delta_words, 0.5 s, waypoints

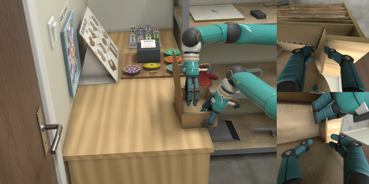R 166 697 1184, -4 91 -41, 8 -41 -91, 45, tips 0 -36 146, 12 29 147, -12 24 147. L 216 772 1154, -41 89 19, -6 18 -98, 4, tips 0 10 144, 12 -11 145, -12 -11 146. Base. Camera 801, -2 48 88, 100 4 0

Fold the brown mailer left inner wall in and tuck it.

R left 1 down 4 near 17 tipaway 2 close 18t500509500i500491500m500489500 L down 1 near 1 tipaway 0 close 4t500482491i500516493m500519491 B500500500
